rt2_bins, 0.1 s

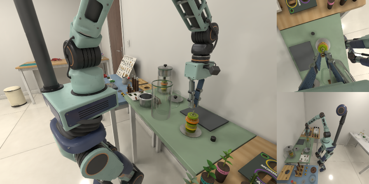R 338 -336 932, 1 -1 -100, -94 34 -1, 17. Base. Camera -177 -501 1205, 65 64 -40, 69 -72 -3

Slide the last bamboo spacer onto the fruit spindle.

0 126 125 126 128 128 128 232 128 128 128
